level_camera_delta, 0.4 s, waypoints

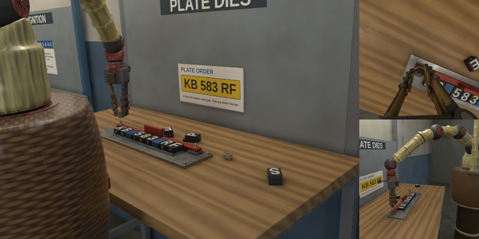R -265 350 1430, 0 100 0, 93 0 -37, 28. Base. Camera 440, -2 27 96, 100 6 0

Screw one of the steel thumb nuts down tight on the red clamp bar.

R497516496500500500490 B500500500
